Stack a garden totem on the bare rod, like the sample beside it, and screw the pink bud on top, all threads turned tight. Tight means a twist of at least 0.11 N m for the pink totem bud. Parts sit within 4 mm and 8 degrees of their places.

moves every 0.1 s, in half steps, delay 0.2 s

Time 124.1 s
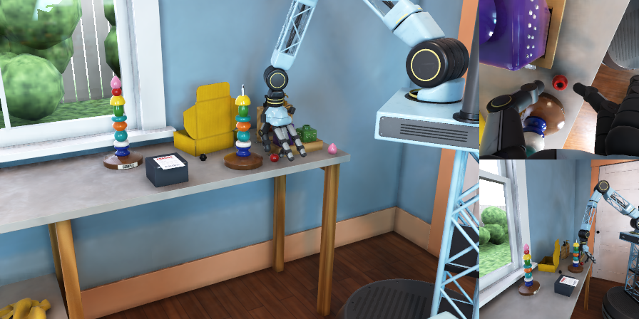C520 R532655694500600503561502421052t500461676i530625657m500537678r470624657e577480686

R500518500t500505500m500496500
Rt500505500m500496500
R500500500t500505500m500496500
Rt500505500m500496500
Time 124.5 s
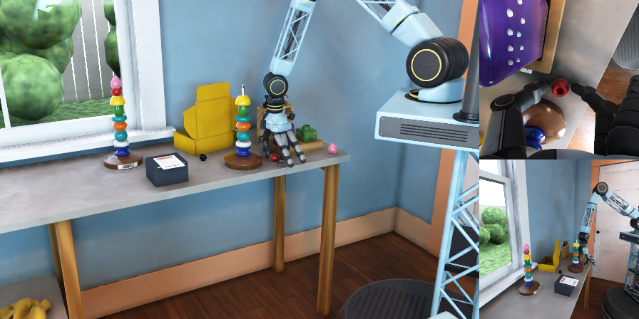C520 R532659694500600503561502421041t500467676i530625657m500531678r470624657e574483686

Rt500504500m500496500
Rt500504500m500496500
Rt500504500m500496500
Rt500500501m500500501
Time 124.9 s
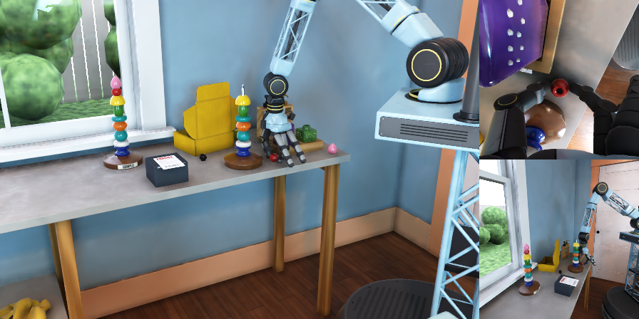C520 R532659694500600503561502421033t500472676i530625657m500528678r470624657e574483686

Rt500504499i500497502m500493498r500498501
Rt500509497i500493506m500486496r500495505
Rt500512496i500493506m500481494r500493506
Ri500492506m500483494r500492506
Rt500513496i500492506m500482494r500492506
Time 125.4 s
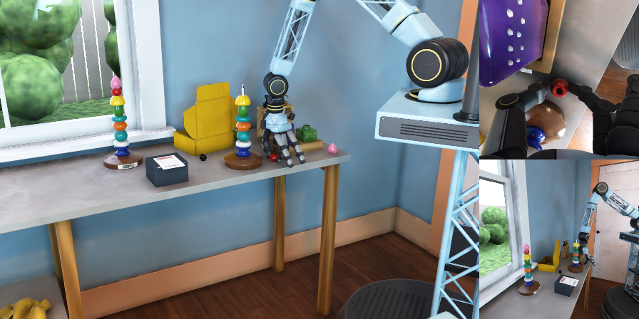C520 R532659694500600503561502421030t500473676i530618662m500526677r470619662e574483686

Ri500492506r500492506
Ri500492505r500492505
Ri500492505r500492505
Ri500492505r500492505
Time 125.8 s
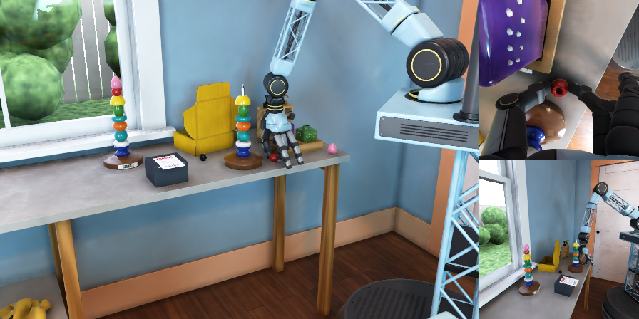C520 R532659694500600503561503421030t500473676i530608669m500526677r470608669e574483686

R503488497i500492505r500492505
R504464496
R510434491e545450487
R515408487e563432478
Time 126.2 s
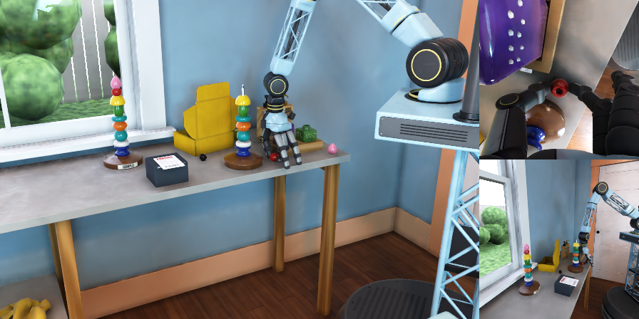C520 R532657694500600503561502421030t500473676i530600674m500526677r470600674e576481685

R518392478e575422470
R511386474e581422464
R503384470497498500500e578430461
R493386469497496500500e573436458
